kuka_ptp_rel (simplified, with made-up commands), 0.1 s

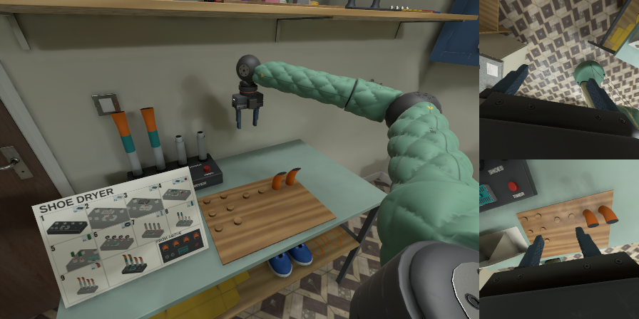R joints 99 70 -89 99 -86 98 -140, 746 -527 336, 1 0 -100, -19 -98 0, 61. L joints 20 116 -7 103 117 -97 8, 527 693 539, 0 0 -100, 0 -100 0, 110. Torso joints 688. Base. Head -35 33. Camera 132 -51 668, 68 -49 -54, -58 -81 0

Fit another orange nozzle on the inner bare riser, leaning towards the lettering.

R: PTP_REL {A1 -1.00, A2 2.46, A3 -0.10, A4 1.23, A5 -0.58, A6 -0.91, A7 -1.31}
L: PTP_REL {A1 -0.07, A2 0.00, A3 0.03, A4 -0.03, A5 0.00, A6 0.01, A7 -0.01}
